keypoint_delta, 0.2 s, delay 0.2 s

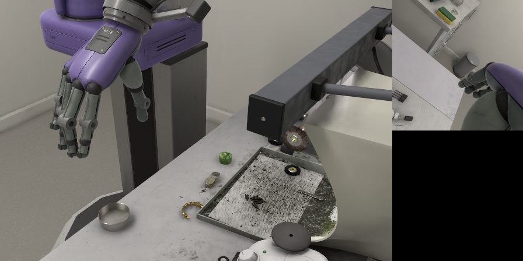R -111 280 458, 0 100 0, -59 0 -81, 93, tips 15 -10 122, 21 103 119, 4 105 123, -13 105 119, -28 101 98. Camera 541, 0 52 85, 100 0 0

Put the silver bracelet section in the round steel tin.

R500500500486499480515499520i495500500m501436472r502434476l507446494
